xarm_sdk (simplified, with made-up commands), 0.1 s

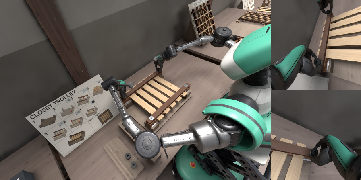R 616 -41 131, 2 0 -100, 96 -29 2, 17, tips 15 24 124, 15 69 125, 6 43 68, -10 40 61, -21 40 56. L 621 300 132, -1 1 -100, -60 80 2, 18, tips 16 -24 124, 15 -70 125, 6 -44 67, -9 -40 59, -21 -39 54. Base. Camera 127 580 758, 54 -41 -73, -69 -72 -10
right.set_servo_cartesian([616.1, -40.9, 131.5, 179.0, -0.5, 72.9])
right.set_gripper_position(148)
right.move_thumb(15.0, 24.4, 124.1)
right.move_index(15.0, 68.8, 125.2)
right.move_middle(6.1, 43.4, 68.5)
right.move_ring(-10.0, 40.2, 61.4)
right.move_little(-21.4, 40.5, 55.6)
left.set_servo_cartesian([621.1, 299.6, 132.2, 179.1, -0.2, -143.1])
left.set_gripper_position(156)
left.move_thumb(16.2, -24.3, 123.7)
left.move_index(14.9, -70.0, 125.3)
left.move_middle(6.4, -43.9, 66.9)
left.move_ring(-9.3, -40.4, 59.2)
left.move_little(-21.3, -39.4, 53.9)
base.move(0.0, 0.0, 0.0)

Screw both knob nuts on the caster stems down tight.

right.set_servo_cartesian([615.5, -40.4, 132.0, 179.6, -0.3, 99.9])
right.set_gripper_position(170)
right.move_thumb(15.0, 22.0, 124.1)
right.move_index(15.0, 70.1, 125.2)
right.move_middle(6.1, 43.4, 68.6)
right.move_little(-20.3, 40.5, 55.1)
left.set_servo_cartesian([620.5, 298.6, 132.4, 179.4, 0.3, -116.1])
left.set_gripper_position(167)
left.move_thumb(16.4, -22.9, 123.7)
left.move_index(14.9, -69.9, 125.1)
left.move_middle(6.4, -43.9, 67.0)
left.move_ring(-9.4, -40.8, 58.5)
left.move_little(-21.1, -39.3, 54.1)
base.move(0.1, 0.0, 0.0)
